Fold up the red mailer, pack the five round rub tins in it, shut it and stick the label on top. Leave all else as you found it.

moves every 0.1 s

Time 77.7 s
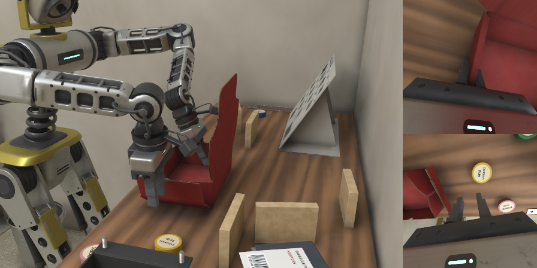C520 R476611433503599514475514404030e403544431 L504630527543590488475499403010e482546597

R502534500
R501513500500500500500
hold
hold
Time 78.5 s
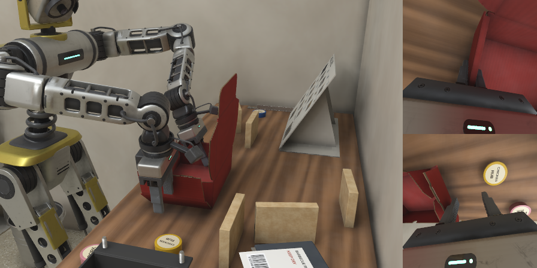C520 R479613442505598518476519405065e405547432 L504630527543590488475499403010e482546596

R508495522504501494500
R509498521502502491500e491497496
R510499523502503489500e489498495
R511501526502503488500e489500495
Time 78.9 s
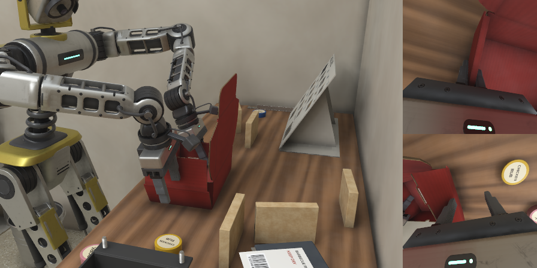C520 R482611451520596521476526407066e402546431 L504630527542590488475499403010e482546596

R512505525502503488500e491503496
R511507523502503488500e493502497
R510509520500503489500e495502498
R510509518497503490484e500501500
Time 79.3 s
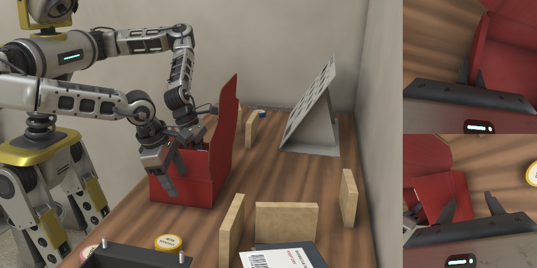C520 R486613461537590521476531408065e399547429 L504630527542590488475499403010e482546596

R511509522491503492500
R513509526486503495488
R513514526485501497500
R511517517484501498500
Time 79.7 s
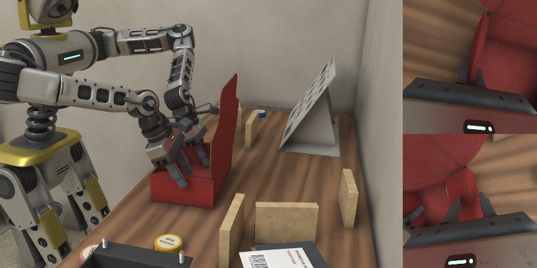C520 R491616471546589503476516404042e406545433 L504630527543590488476499403010e482546596

R507516506486501497500 L501513500
R505518500488501498494
R503520497491500500500
R502522497495500501495
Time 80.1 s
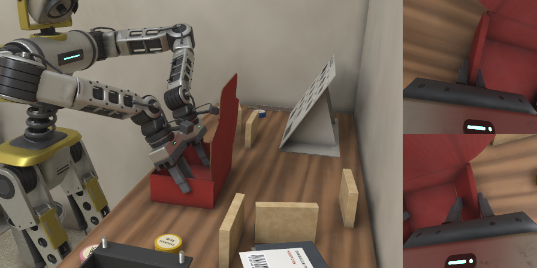C520 R492621471548587489475501403034e413546437 L504630527542590488476499403010e482546596

R501522497498500501500
R501521497499500502493
R500515495500500501495
R500511495501500501485e499502499
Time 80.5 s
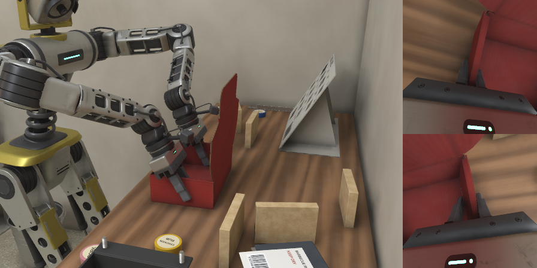C520 R492627471548587488475500403029e414548437 L504630527542590488476499403010e482546596

R500508492e497499498
R499507491499500501490
R500508492498500502490
R500509493498500502490
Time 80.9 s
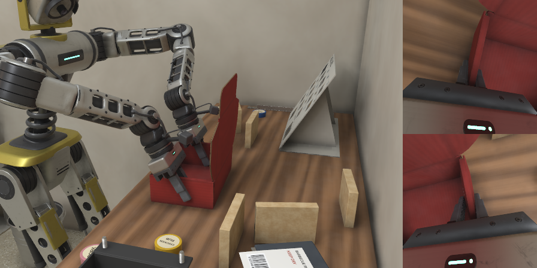C520 R492626470548587490475502403021e413548436 L504630527542590488476499403010e482546596

R500511493498501502490
R500514494498500502490
R500517495498500502491
R500519496498500502493
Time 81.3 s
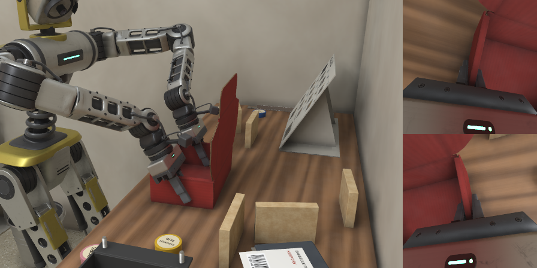C520 R491628469549586488475501403010e413549436 L504630527542590488476499403010e482546596

R501516498499500502494
R500516498500500503495
R501515499500500502495
R501515499500500502495
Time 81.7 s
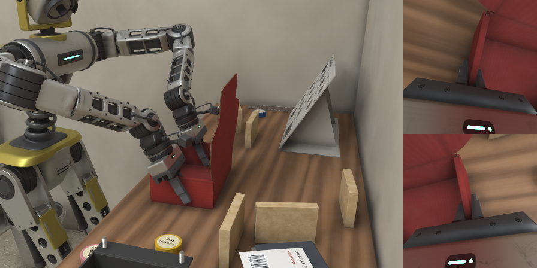C520 R491628468549587487475500403009e413549437 L504630527542590488476499403010e482546596

R501514499501500502495
hold
hold
hold
